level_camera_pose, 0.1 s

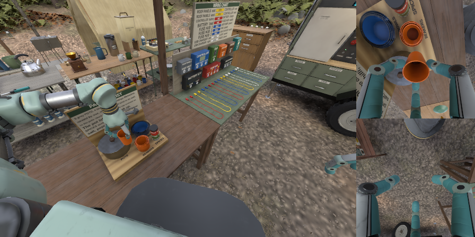R 464 330 110, 0 100 0, -13 0 99, 77, tips 0 -47 147, 41 24 146, -40 23 146. L -271 468 361, 0 100 -1, 79 0 -61, 51, tips 0 34 146, 29 -16 146, -29 -17 146. Base. Head 13 45. Camera 676, 0 71 70, 100 0 0
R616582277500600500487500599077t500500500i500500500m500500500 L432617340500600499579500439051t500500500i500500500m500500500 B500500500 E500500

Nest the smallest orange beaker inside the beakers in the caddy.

R616582277500600500487500599078i501500500 L443621347500600500571500430036t500492498i491506497m510506497 E499500
